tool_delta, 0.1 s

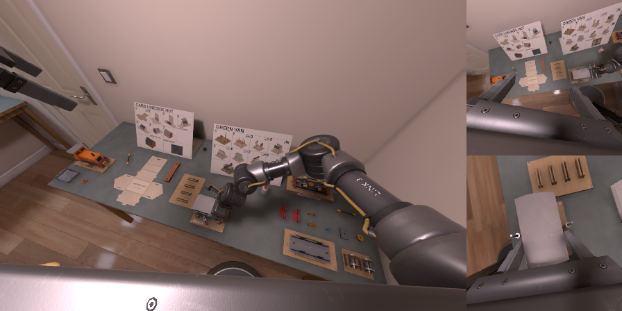R -85 694 283, -42 89 16, 28 -4 96, 78. L -353 141 293, 8 86 51, 76 28 -58, 110. Base. Camera 806, 0 76 65, 100 0 0

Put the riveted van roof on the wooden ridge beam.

R498499503491501497498 L500500500
